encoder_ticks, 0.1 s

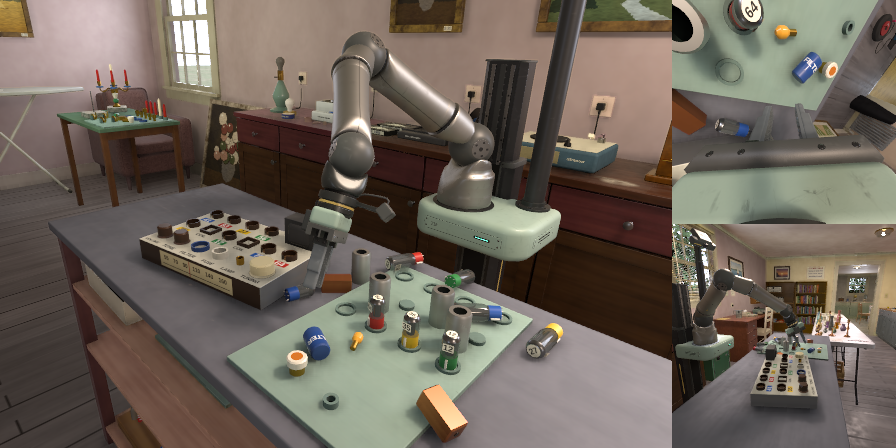R joints 34 52 60 99 104 -41 -58, 672 73 90, 45 7 -89, 78 45 43, 32. Torso joints 476. Base. Camera 1118 555 460, -67 -65 -37, -70 71 2
2438,2645,2732,3174,3235,1585,1383,32,476,0,0,2048

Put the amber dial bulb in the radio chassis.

2425,2669,2752,3167,3223,1569,1192,32,476,0,0,2048
